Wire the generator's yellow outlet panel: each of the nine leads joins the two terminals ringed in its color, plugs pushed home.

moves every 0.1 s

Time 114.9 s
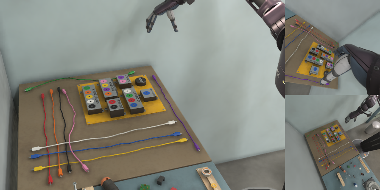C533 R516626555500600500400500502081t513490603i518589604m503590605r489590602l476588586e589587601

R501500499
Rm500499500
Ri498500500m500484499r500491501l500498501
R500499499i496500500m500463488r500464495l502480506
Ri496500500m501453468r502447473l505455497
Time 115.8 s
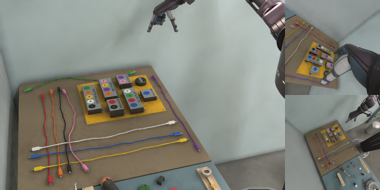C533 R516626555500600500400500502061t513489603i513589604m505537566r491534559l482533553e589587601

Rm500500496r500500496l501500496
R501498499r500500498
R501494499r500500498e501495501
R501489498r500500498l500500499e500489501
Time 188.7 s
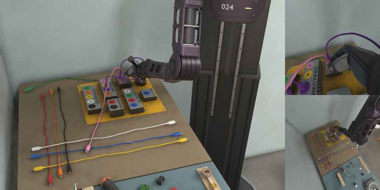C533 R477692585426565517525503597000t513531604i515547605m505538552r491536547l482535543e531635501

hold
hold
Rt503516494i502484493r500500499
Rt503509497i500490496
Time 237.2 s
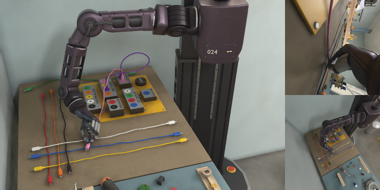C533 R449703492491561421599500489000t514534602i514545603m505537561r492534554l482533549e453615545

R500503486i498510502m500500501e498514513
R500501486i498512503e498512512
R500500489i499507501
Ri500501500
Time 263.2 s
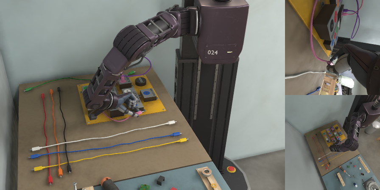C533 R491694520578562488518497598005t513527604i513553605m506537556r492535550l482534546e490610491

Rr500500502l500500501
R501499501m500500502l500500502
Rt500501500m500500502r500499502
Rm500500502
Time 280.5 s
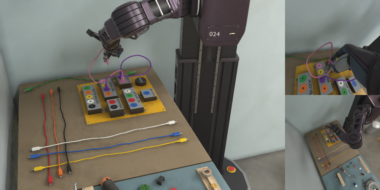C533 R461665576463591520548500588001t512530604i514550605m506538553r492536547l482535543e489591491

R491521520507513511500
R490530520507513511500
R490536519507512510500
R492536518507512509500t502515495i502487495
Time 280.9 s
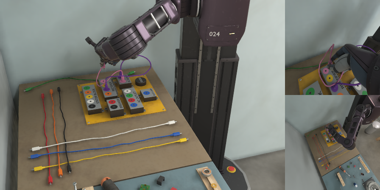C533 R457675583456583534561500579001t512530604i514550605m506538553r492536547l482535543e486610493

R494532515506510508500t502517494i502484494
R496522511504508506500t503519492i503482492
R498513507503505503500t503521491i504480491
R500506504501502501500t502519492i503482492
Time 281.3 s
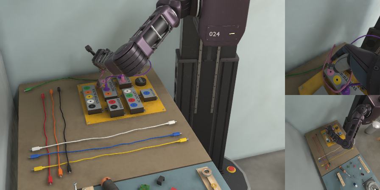C533 R454685588454577545570500572000t513531604i513550605m506538553r492536547l482535543e488626496

Rt501511496i501489496r500500499
hold
hold
hold
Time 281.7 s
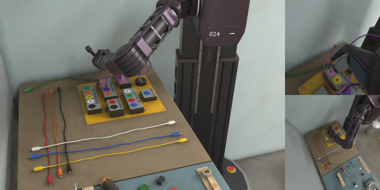C533 R454685588454577545570500572001t513530604i513550605m506538553r492536547l482535542e488626497

R501504500
R501508499499500499500e497502503
R501514499498500499500
R501516499497501499500
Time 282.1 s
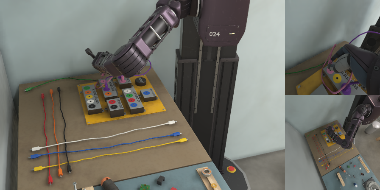C533 R454689588455578543570500572001t513530604i513550605m506538553r492536547l482535542e487627497

R501514500498500499500
R501510500499500499500
R501507500
R501506499
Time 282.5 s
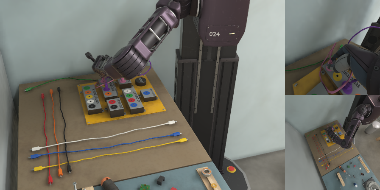C533 R454693588456579542570501571001t513530604i513550605m506538553r492536547l482535542e487630499

R501505500
R501504500
Rt501514495i502486495
Rt501516494i503484494
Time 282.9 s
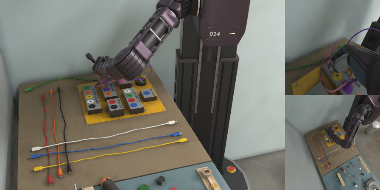C533 R455694588456579543570501571001t514531604i513550605m506538553r492536547l482535542e487631499

Rt501519492i503482492
Rt501521491i503479491
Rt501523490i503477489
Rt501524489
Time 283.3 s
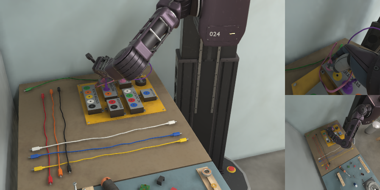C533 R455694588456579542570501571000t514531604i514550605m506538553r492536547l482535542e487631499

R500502500i504477489
R500503500
hold
R500501499
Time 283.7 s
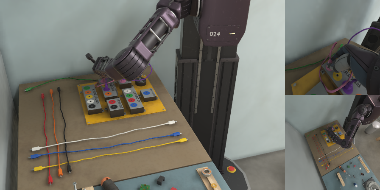C533 R455694588456579543570501571000t514532604i513550605m506538553r492536547l482535542e487631499

R499500498
R498498497
R498497497
hold
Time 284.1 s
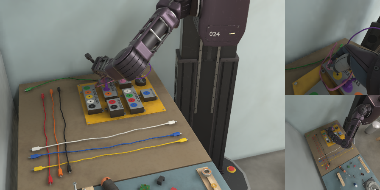C533 R454694587456579542570500571000t512531604i513550605m506538553r492536547l482535542e488631499

hold
hold
hold
R501499500t505528486i505472485
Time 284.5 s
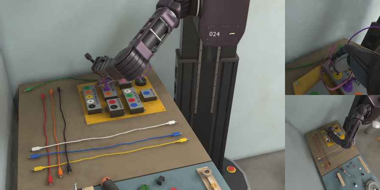C533 R454694587456579542570500571000t511531604i513550605m506538553r492536547l482535542e488631499

R502500501t506531483i507469482
R503502502t506532482i506468481
R502504501t505526488i505475487
R502505501t504521491i504480491
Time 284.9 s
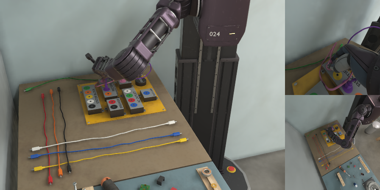C533 R454694588456579543570501571000t512531604i513549605m506538553r492536547l482535542e487631499

R501506500t503524489i504477489
R500506500t503528486i505474486
Rt503531484i506471484
Rt503533481i506469481
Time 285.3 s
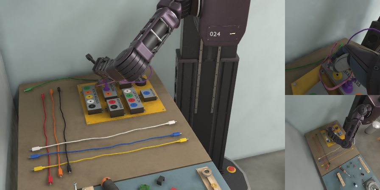C533 R455695588456579543570501571000t514531604i514549605m506538553r492536547l482535542e488632499

hold
hold
hold
hold
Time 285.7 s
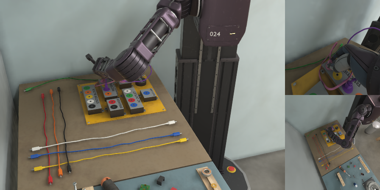C533 R455695588456579543570501571000t514532604i514549605m506538553r492536547l482535542e488632499

R500505500499492500500
R501506501499483500500e500498499
R502505502500479500500e515513497
R502505502500481500500e531530497
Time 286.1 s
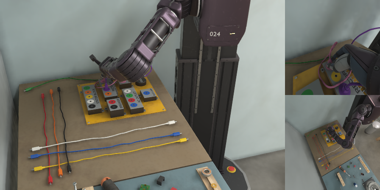C533 R455695588449579535557501582000t515532604i514549605m506538553r492536547l482535542e489632498

R500505500500493500500e515517500
R499505499499508499500e496501503
R498505498499518499500e489496504
R498504498499522500500e493503506
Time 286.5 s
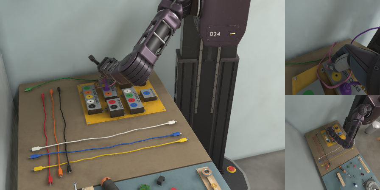C533 R455695588452579538563501578000t515532604i514549605m506538553r492536547l482535542e492635498

R498504498500523500500e494507508
R498503498500523500500
R498503498500523500500
R498503499500520500500
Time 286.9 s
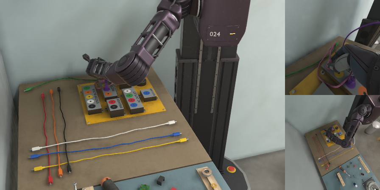C533 R454696588465579551583501555000t515532604i514549605m506538553r492536547l482535542e489637501

R499503500500506500500
R500503501500490500500
R502503501499481500500
R502503500499479500500e508495491
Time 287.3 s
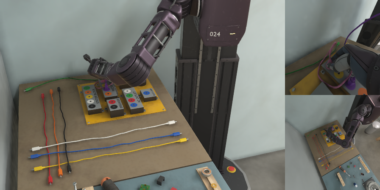C533 R454696588460579546576501564000t515532604i514549605m506538553r492536547l482535542e490638501

R501503500500486500500
R500503500500493500500
hold
hold
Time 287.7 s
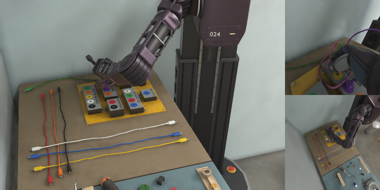C533 R455696588456579543570501571000t515532604i514549605m506538553r492536547l482535542e491636499

hold
hold
R500504500500492500500e508506499
R501505501500483500500e520516498
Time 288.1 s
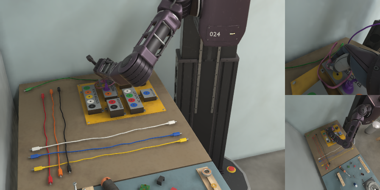C533 R455696588455579542568501573000t515532604i514549605m506538553r492536547l482535542e492637499

R502506502500478500500e530525500
R501507502500479500500e531528503
R499507500499493499500e515517504
R498507499499509499500e500507505
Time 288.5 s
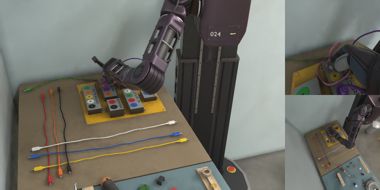C533 R455696588447579532552500585000t518531604i514548604m506538553r492536547l482535542e501644499

R497507498499519500500e492503506
R497506498499522500500e488502508
R497507498499522500500e484501509
R497507499499523500500
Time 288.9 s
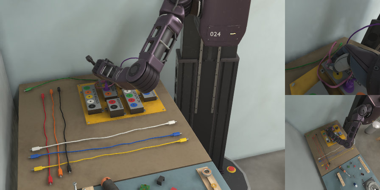C533 R455696588458579545574501567000t516531604i514548604m506538553r492536547l482535542e497644501

R497507499499523500500
R497507499499520499500
R499507500499506499500
R501508501499491499500
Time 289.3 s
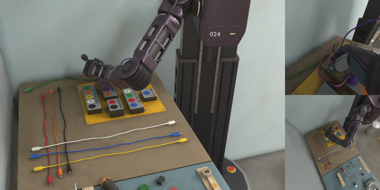C533 R454696588466579552584501554000t514532604i514549605m506538553r492536547l482535542e492644504

R502508501499481500500
R502508501499480500500
R501508501499486499500e509501496
hold
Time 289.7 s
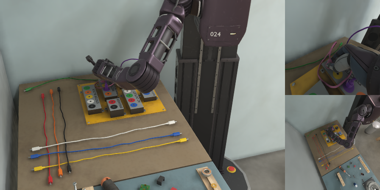C533 R455696588456578544571501570000t516531604i514549605m506538553r492536547l482535542e497644501

hold
hold
hold
R500507501499491500500
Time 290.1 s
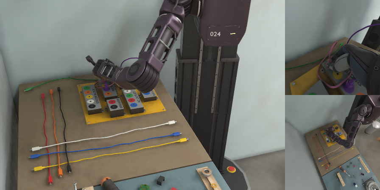C533 R455696588456579543570500571000t516531604i514549605m506538553r492536547l482535542e497644501

R501506502499483500500e517511499
R501505502499478499500e528520502
R500505502500480499500
R499505501499493500500
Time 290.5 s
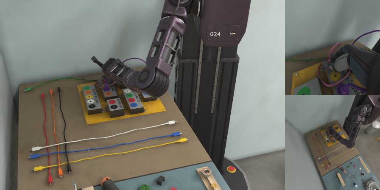C533 R455696588447579531550500586000t518531604i514548604m506538553r492536547l482535542e505649501

R498505500499509500500
R497505499499519500500
R497505498499522500500
R497505498499522500500
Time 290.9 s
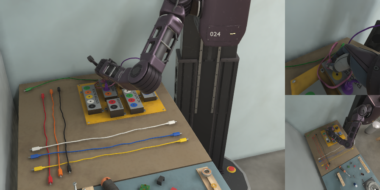C533 R455696588455579542569501573000t516531604i514548604m506538553r492536547l482535542e499645500

R497505499499523500500
R497505499500523500500
R498505499500520500500
R500506500499506499500
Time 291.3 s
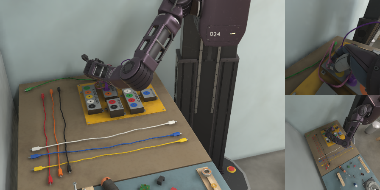C533 R454696588467578553585501552000t513532604i514549605m506538553r492536547l482535542e492644504

R501506501499491499500
R502506501499481499500
R502506502499480500500
R501506501499486500500
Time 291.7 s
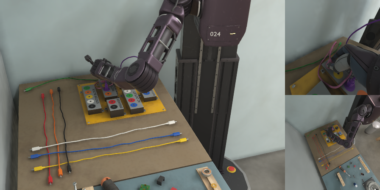C533 R454696588457579544572501569000t515531604i514549605m506538553r492536547l482535542e496644502

hold
hold
hold
hold
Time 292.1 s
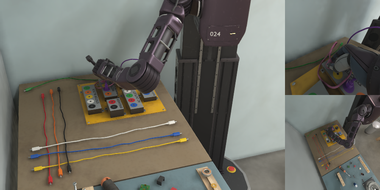C533 R455696588456579543570501571000t516531604i514549605m506538553r492536547l482535542e498644501

hold
R500504501t502532482i506469482
R500503501t501525487i505475487m500500502r500499501l500500501
R500502501t498509496i501490496m500497504r500498505l501499503
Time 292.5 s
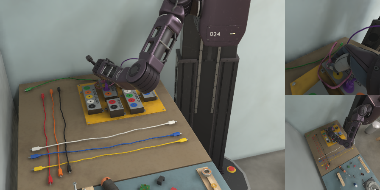C533 R455696588456579543570501571000t515531604i513549605m506538554r492536547l482535543e498644501

R500501500t497495500i499503500m500499508l501498506
R500500500t497493501i499506501m500500505r500499507l500499504e497497499
R500499500t497493501i499506501m500500503
R502495499m499500502l500500501
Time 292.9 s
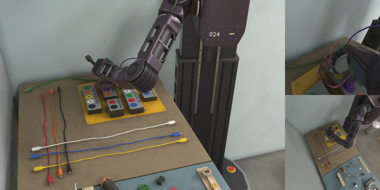C533 R454696588456579542570501571009t512524605i513555605m506536560r492534555l482534547e497643500

R504490498t500499500i500501500l500500501
R506486496500499500500i500499500m500500502l500500501
R507482495500499499500l500500501
R509477492498497497500l500500501
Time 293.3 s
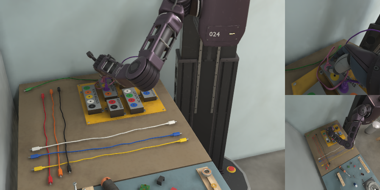C533 R456691586456579542570501572009t512524605i513555606m505536562r492534555l482533549e498640498

R511471490496496495500
R513466488493493492500
R515462486491491490500
R516460485490489488500
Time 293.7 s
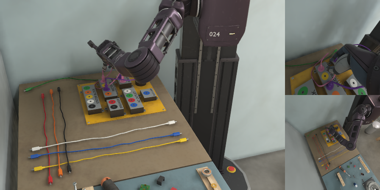C533 R460679582461586532564501577009t513524605i513554606m506536562r492534555l482533549e497629492

R517460485491489487500
R518465484491489486500
R520472482492489486500
R521484479492488485500
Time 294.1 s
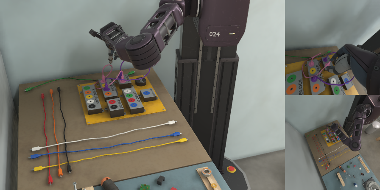C533 R468665573476596514550500587009t513524605i513554606m506536562r492534555l482533549e498615487

R523493477493488485500
R524500476493489485500
R525503474494489485500
R525505474494489484500
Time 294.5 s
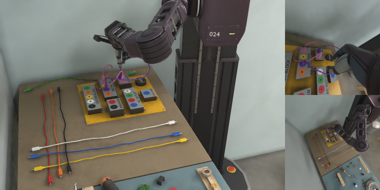C533 R478665563494600503536499593009t513524605i513554606m506536562r492534555l482533549e506608483

R525505474495489484500
R525506474496489484500
R525506474496489483500e526489494
R525506474496489483500e525488495
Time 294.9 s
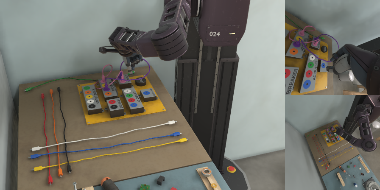C533 R487667554513599498523499597009t513524605i513554606m506536562r492534555l482533549e517604481

R525505474497489483500e525489496
R525506473498489483500e525489498
R526505473499489483500e521481499
R526506472499489483500e513475501
